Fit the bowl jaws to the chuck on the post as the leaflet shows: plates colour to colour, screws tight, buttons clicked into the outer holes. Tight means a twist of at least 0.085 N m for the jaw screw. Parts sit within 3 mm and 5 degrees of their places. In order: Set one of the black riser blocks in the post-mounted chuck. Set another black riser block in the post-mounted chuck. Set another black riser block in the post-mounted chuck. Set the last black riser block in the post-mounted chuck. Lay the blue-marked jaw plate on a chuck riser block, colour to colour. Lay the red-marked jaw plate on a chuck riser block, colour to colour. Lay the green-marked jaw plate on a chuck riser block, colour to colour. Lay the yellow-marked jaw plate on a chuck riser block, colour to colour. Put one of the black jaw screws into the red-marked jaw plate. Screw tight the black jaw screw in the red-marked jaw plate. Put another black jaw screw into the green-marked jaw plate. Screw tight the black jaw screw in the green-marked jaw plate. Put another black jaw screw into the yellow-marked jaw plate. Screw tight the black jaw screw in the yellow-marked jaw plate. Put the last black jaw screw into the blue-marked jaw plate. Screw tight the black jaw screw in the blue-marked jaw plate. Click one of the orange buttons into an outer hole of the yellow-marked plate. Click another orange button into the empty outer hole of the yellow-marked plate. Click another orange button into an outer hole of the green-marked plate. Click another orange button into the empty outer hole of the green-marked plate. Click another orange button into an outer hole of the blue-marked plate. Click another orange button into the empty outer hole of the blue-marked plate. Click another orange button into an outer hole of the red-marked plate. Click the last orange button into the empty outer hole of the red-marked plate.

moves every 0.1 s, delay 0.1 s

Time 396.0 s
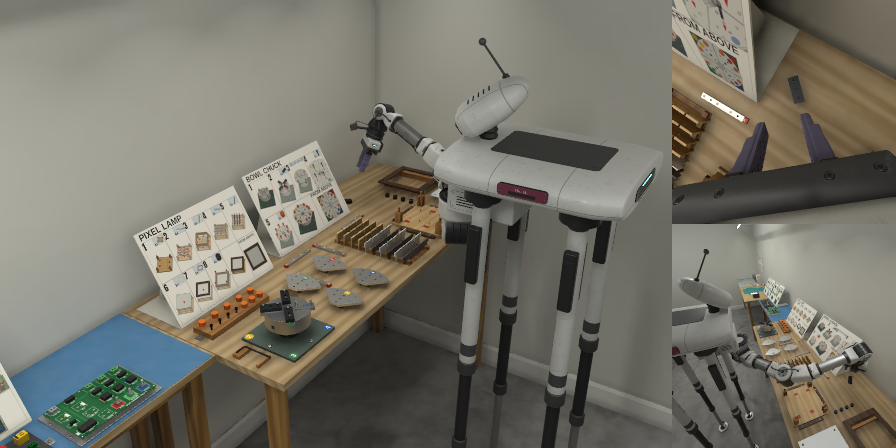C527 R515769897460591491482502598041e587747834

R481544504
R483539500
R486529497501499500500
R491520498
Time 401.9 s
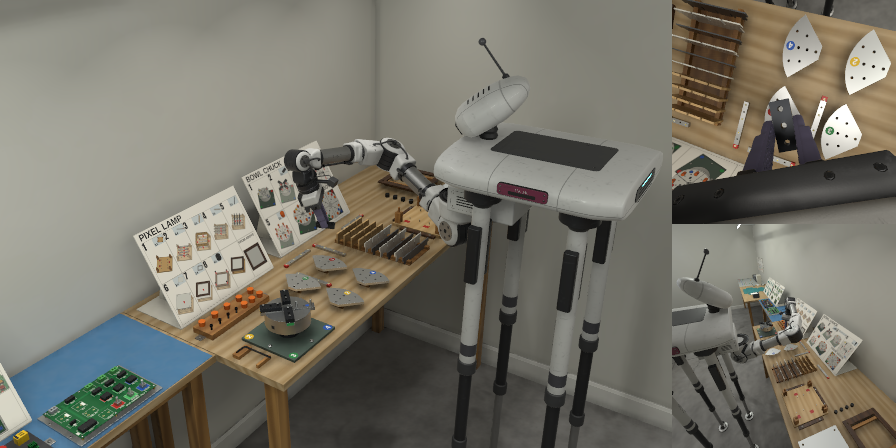C527 R485760756535593506501506400024e533722808

R494498469494484495500e480493478
R496499479496489496500e487495484
R497500490e493498492
R499500497499498499500e498499497
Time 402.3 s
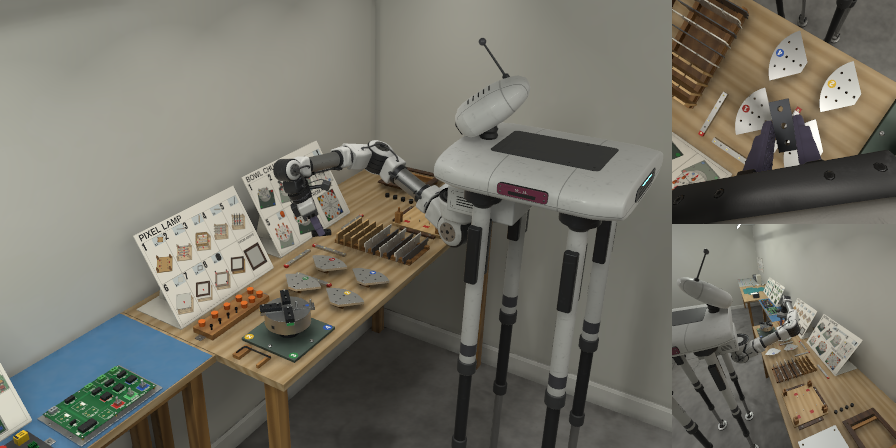C527 R483759747540592507519499402024e527720801

hold
hold
hold
B499502500
B497507500
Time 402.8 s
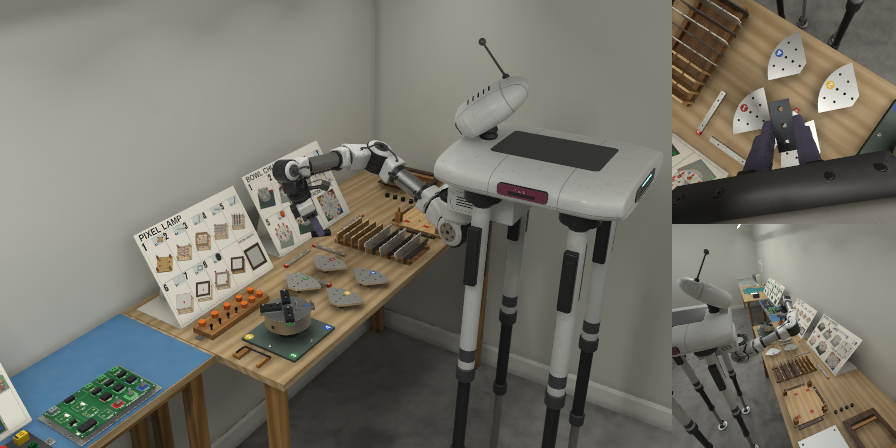C527 R483759747540591507519499402024e527719800

B495514500
B493520500
B491526500
B489530500
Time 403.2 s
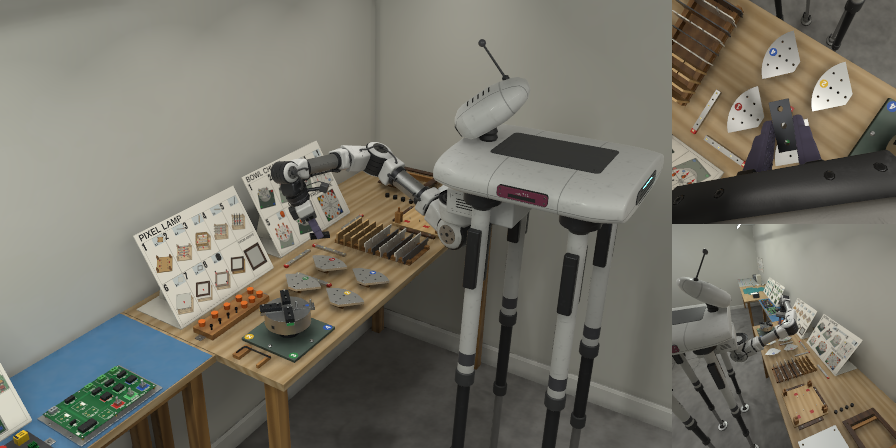C527 R482759741540591507519499402024e525719793

B488534500
B487537500
B486540500
B485543500
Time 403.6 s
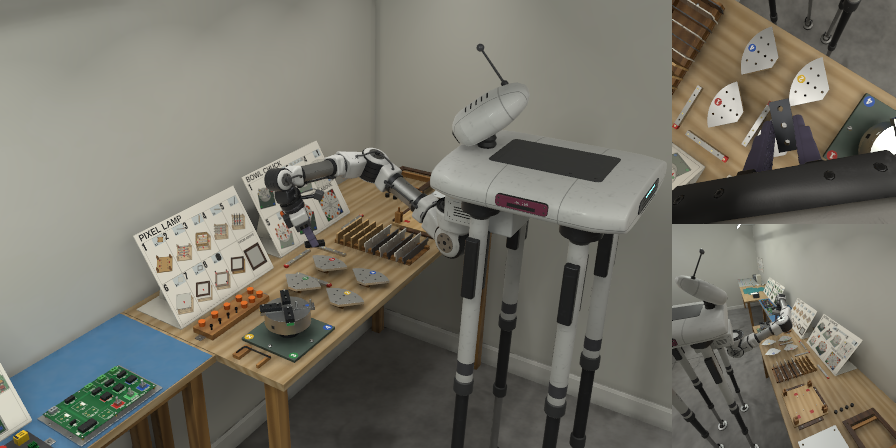C527 R478759726540591507519499402024e521719777

B484544500
B484544500
B484544500
B484543500
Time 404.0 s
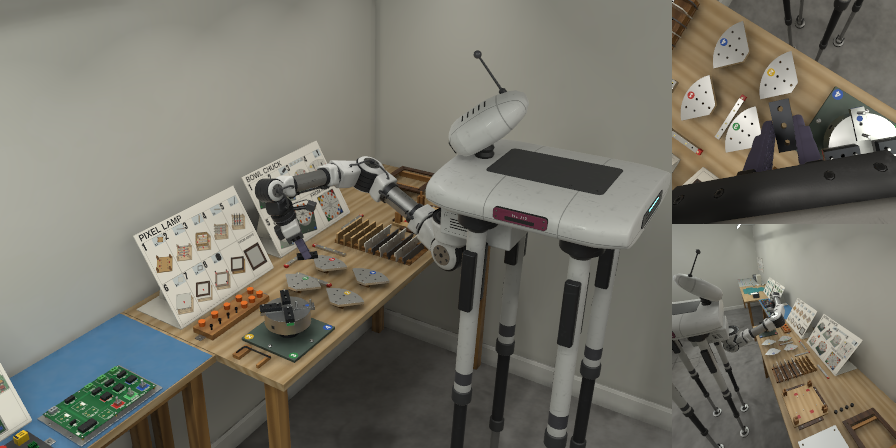C527 R473759707540591507519499402024e516719758

B485541499
B486538500
B488535500
B489531500
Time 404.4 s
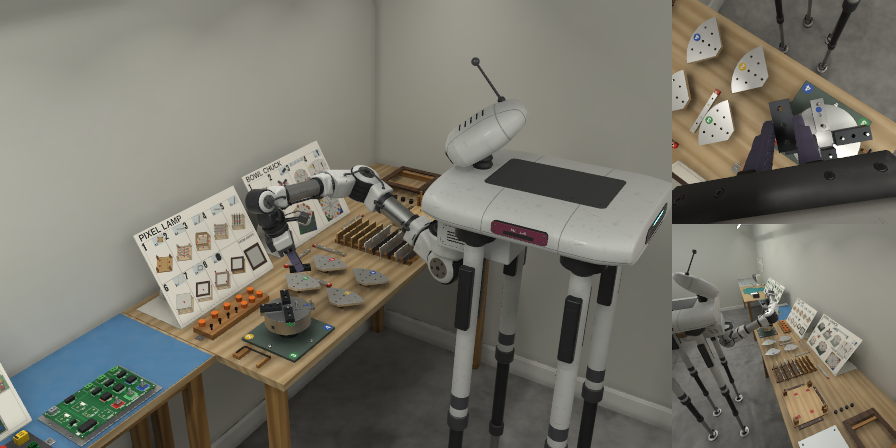C527 R469759690540591507519499402024e512719742

B491527500
B492521500
B494515500
B496510500
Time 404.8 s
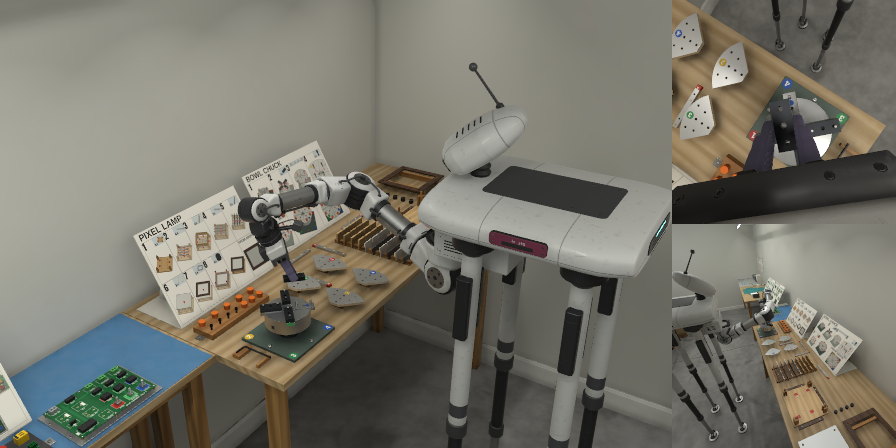C527 R466759679540591507519499402024e510719732

hold
hold
hold
hold
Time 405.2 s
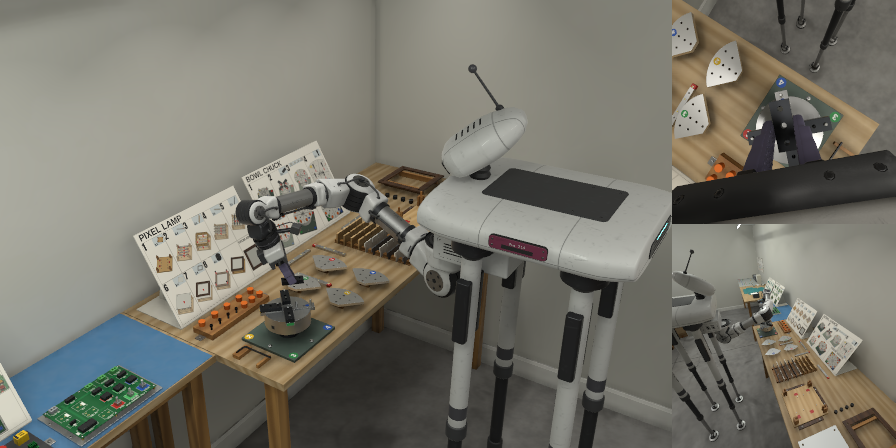C527 R466759677540591507519499402024e510719731

hold
hold
hold
R503506502
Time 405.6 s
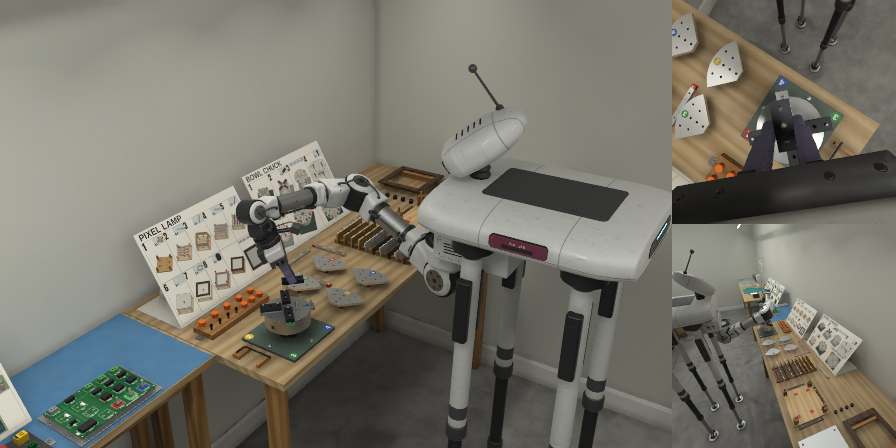C527 R466759677540591507519499402024e510719731

R505513503
R507517504
R507517503
R507516501
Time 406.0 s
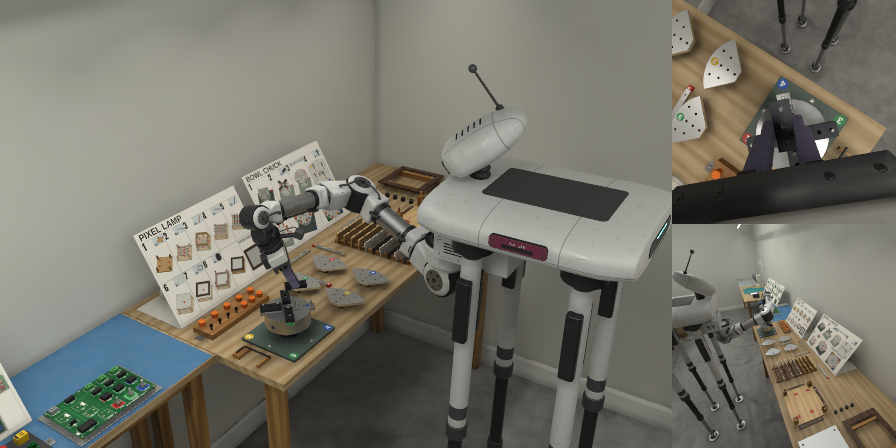C527 R468765679540591507519499402024e511722734

R507514501
R506513501
R505511501
R503506500
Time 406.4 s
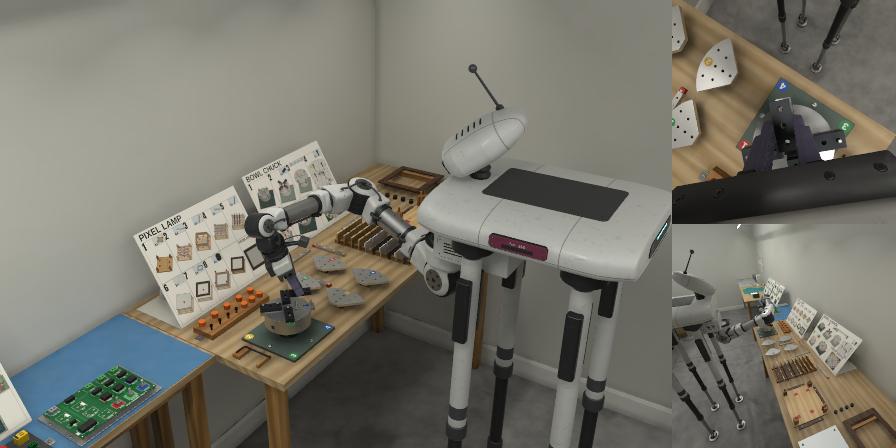C527 R471771679540591507519499402024e512725737

hold
hold
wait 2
R502504500500501500500
R503507500e502500502
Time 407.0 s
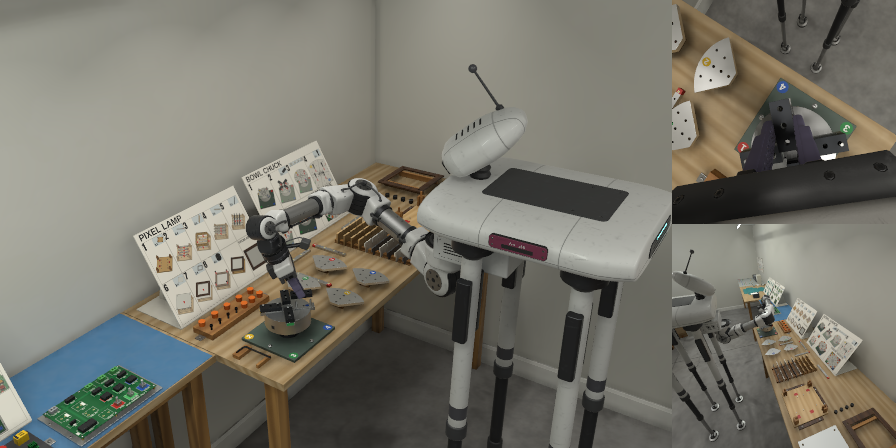C527 R471772679540591506519499402024e512726737

R503509500e502500502
R502507500
R501507500
R500506500
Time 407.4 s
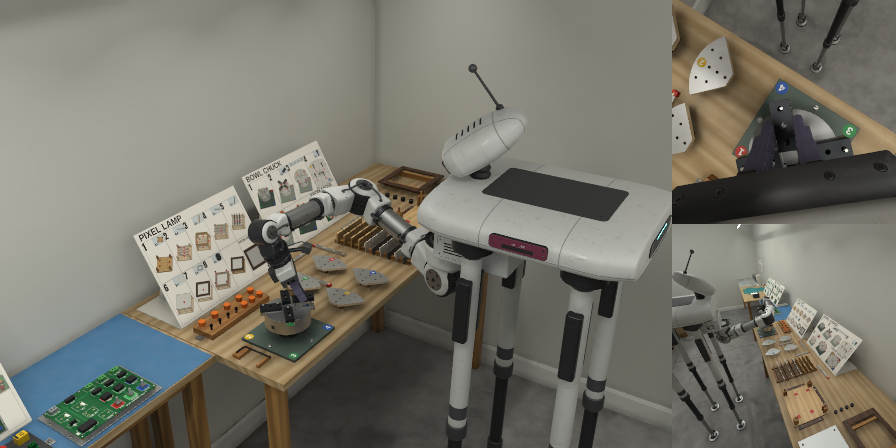C527 R472775679540591506518499402024e513726738

hold
R500501500
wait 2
R500503500
R500506500
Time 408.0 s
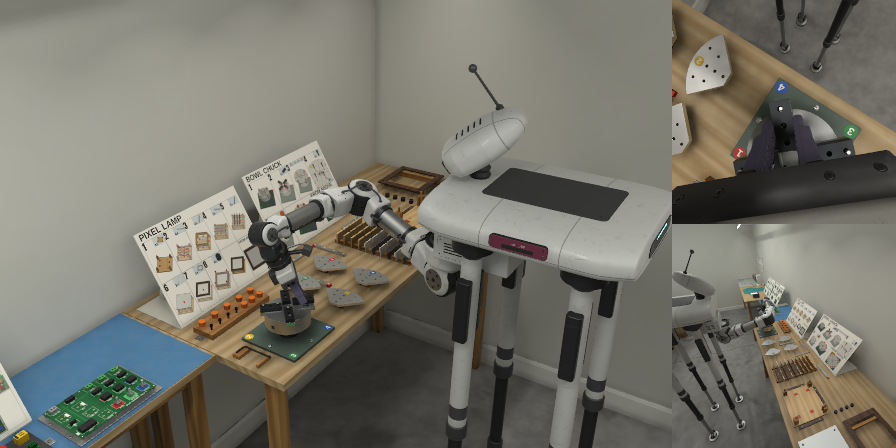C527 R472776679540591506518499402024e513727738

R500508500
R500507500500500500514
hold
hold
